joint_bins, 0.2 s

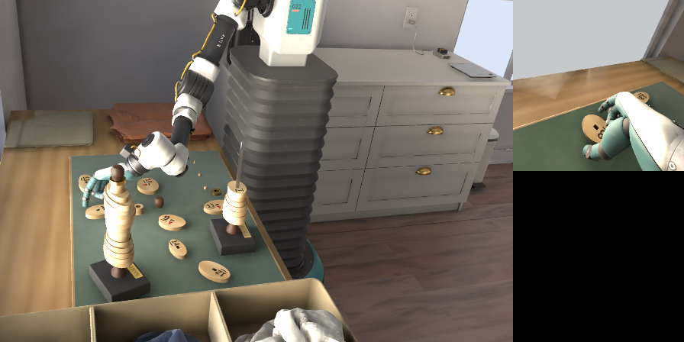R joints 22 30 49 -20 -73 138, 416 -653 31, 36 -34 -87, -69 -72 0, 46, tips 15 5 125, 15 88 126, 6 44 74, -10 40 66, -22 39 60. Torso joints 382. Base. Camera 1643 -705 822, -82 32 -47, 31 95 11

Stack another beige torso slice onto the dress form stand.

129 128 124 127 130 129 112 128 129 128 128 126 128 128 128 128 128 128 128 128 128 128 128 128 128 128
